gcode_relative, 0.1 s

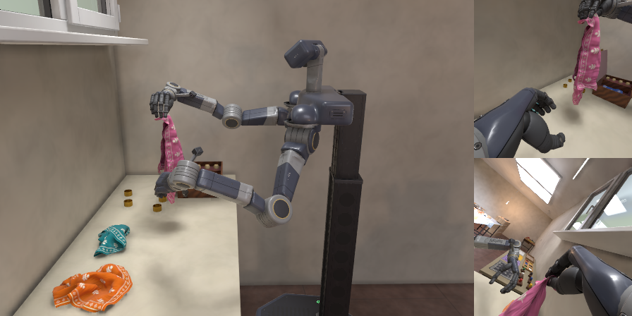R 605 134 1291, -6 71 -70, -6 70 71, 0, tips 13 40 125, 22 50 125, 6 51 126, -13 47 122, -28 49 109. L 508 340 1067, -8 -65 -75, -94 31 -17, 50, tips 15 -14 124, 21 -79 125, 4 -79 125, -12 -80 121, -28 -82 109. Base. Camera 164 1476 1542, 11 -95 -29, -99 -12 0

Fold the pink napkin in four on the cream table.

T1 G91 G1 X-9.0 Y-1.4 Z-1.3 A-0.5 B-0.3 C2.2 S0.0
T2 G91 G1 X1.4 Y-3.0 Z0.9 A0.0 B0.0 C-0.8 S50.4
